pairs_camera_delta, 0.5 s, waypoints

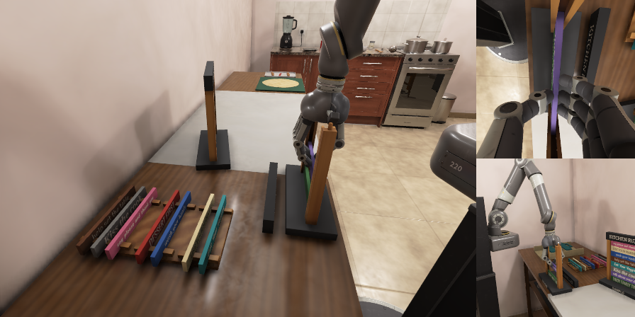R 203 -12 657, -5 86 51, -99 -13 11, 5, tips 0 -15 175, 30 13 178, 0 13 178, -30 13 178. Base. Camera 463, 0 -86 -51

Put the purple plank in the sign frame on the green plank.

position x=+0 y=+43 z=+25 rotation rx=+0.1 ry=-0.2 rz=+0.3 grip=-5 thumb thumb_x=+0 thumb_y=+4 thumb_z=-2 index index_x=+0 index_y=-2 index_z=-1 middle middle_x=+0 middle_y=-2 middle_z=-1 ring ring_x=+0 ring_y=-2 ring_z=-1 | base forward=+0 left=+0 turn_left=+0.0
